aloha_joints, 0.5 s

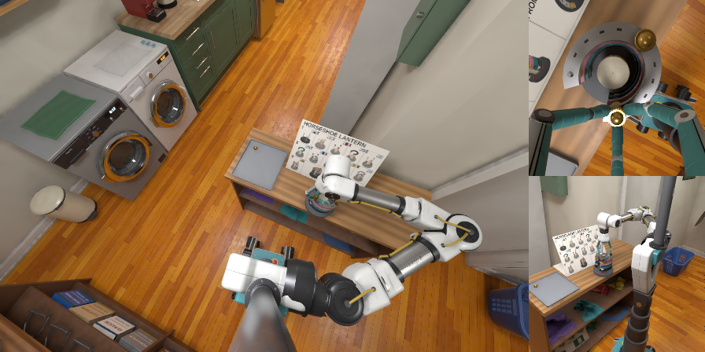R joints 98 55 -88 141 98 -92 -83, 398 -154 148, 0 0 -100, -98 18 0, 19, tips 0 -15 199, 14 8 199, -14 9 199. Torso joints 365. Base. Camera 61 7 1008, 40 11 -91, 25 -97 0
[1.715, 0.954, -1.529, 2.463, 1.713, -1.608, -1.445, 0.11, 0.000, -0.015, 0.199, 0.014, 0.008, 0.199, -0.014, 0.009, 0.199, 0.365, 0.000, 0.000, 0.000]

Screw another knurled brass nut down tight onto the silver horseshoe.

[1.745, 0.957, -1.571, 2.463, 1.713, -1.583, -0.130, 0.03, 0.000, -0.009, 0.197, 0.003, 0.004, 0.195, -0.005, 0.001, 0.195, 0.368, 0.000, 0.000, 0.000]
